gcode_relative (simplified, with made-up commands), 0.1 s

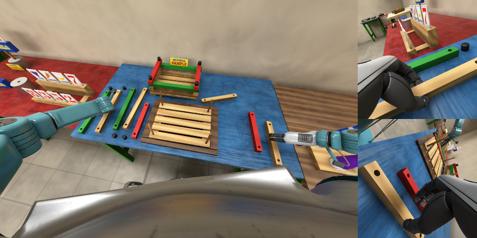R 280 -527 57, 39 -13 -91, 31 95 0, 41, tips 15 19 125, 21 74 126, 4 75 125. L 609 361 19, 41 -10 -91, -24 -97 0, 22, tips 15 -28 124, 21 -64 125, 4 -65 125. Base. Camera 117 -9 610, 53 -7 -85, -13 -99 0

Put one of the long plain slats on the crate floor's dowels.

T1 G91 G1 X0.0 Y0.0 Z0.0 A0.0 B0.0 C0.0 S40.9
T2 G91 G1 X0.1 Y-0.2 Z12.0 A-0.1 B-0.5 C-1.5 S6.2
T2 M100 (index) 0.2 0.7 -1.0
T2 M100 (middle) 0.0 1.7 -0.9
